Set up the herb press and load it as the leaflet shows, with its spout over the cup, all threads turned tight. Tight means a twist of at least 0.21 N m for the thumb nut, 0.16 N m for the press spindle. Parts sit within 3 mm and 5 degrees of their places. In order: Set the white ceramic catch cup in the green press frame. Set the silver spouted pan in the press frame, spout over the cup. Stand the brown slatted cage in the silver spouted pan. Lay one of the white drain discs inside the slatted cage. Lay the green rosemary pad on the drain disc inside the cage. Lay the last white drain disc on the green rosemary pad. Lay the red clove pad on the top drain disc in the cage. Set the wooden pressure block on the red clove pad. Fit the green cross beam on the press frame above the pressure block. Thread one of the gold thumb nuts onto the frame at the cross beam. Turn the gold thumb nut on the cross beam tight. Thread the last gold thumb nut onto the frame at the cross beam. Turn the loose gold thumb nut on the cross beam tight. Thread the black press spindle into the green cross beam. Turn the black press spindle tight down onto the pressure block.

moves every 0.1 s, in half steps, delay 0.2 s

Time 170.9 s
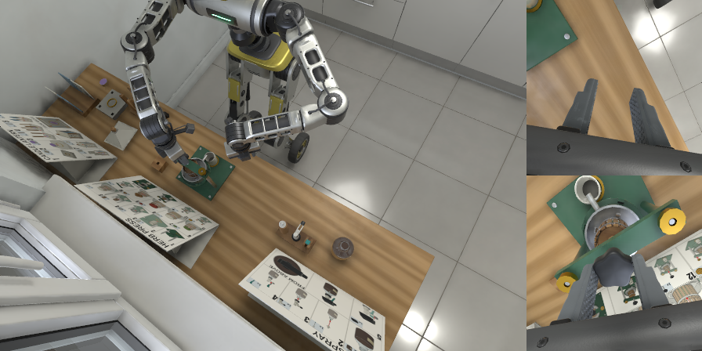C568 R396730353500600500541500409038e377670423 L451746360497599513597500523036e523688367

R500502500500610500500
R500502500500610500500
R500502500500610500500
R500502500500610500500
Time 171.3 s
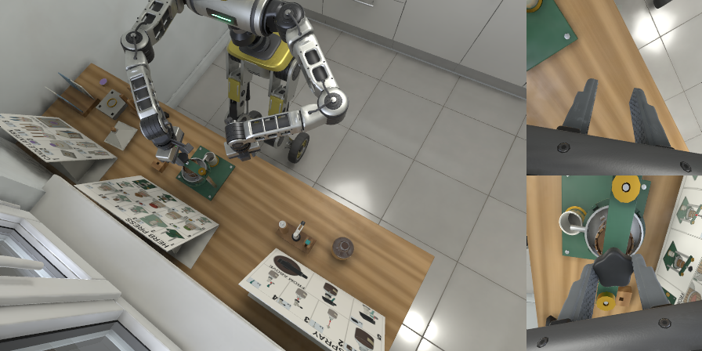C568 R396730353500600500459500409038e377669423 L450746360497599513597500523036e523688367

R500502500500608500500
R500502500500608500500
R500502500500610500500
R501502502500610500500
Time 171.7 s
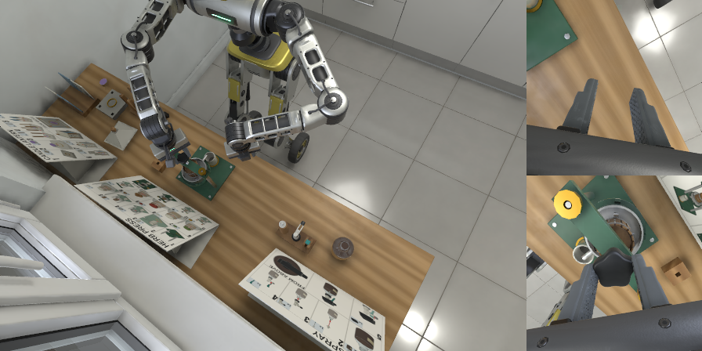C568 R396730353500600500405500468038e377669423 L451746360497599513597500523036e523688367

R501502502500610500500
R501502502500610500500
R501502502500610500500
R501502502500608500500
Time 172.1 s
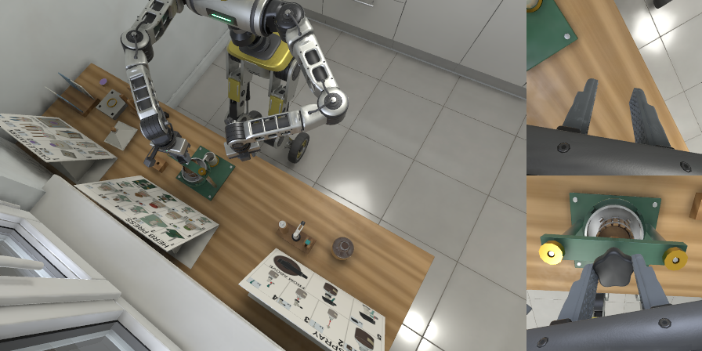C568 R396730353500600500419500558038e377668423 L451746360497599513597500523036e523688367

R501502502500608500500
R501502502500610500500
R501502502499610498500
R501502502499610498500
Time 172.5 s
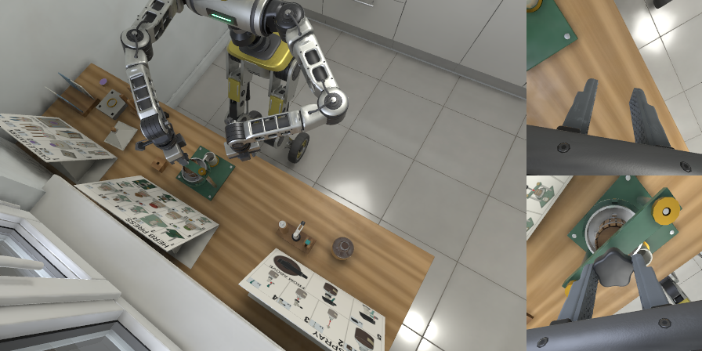C568 R396730353499600500478500598038e378667423 L451746360497599513597500523036e523688367

R501502502500610500500
R500502500500608500500
R500502500500602500500
R500502500500564500500
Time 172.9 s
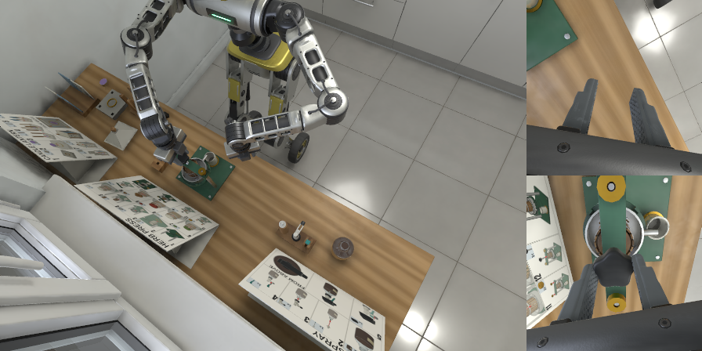C568 R396730353500600500557500582038e378666423 L451746360497599513597500523036e523688367

R500502500500516500512
R500500500500460500500
R500500500500412500500
R500500500499394498500e497498500
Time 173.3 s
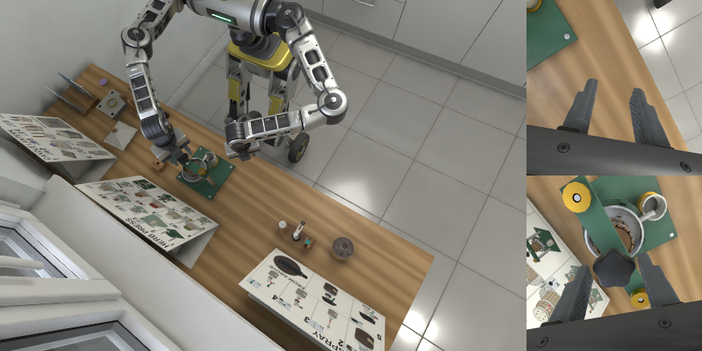C568 R396731354500600500569500573050e378666423 L450746360497599513597500523036e523688367

R500500500499392498500
R500498500500390500500
R500500500500390500500
R499500498500390500500
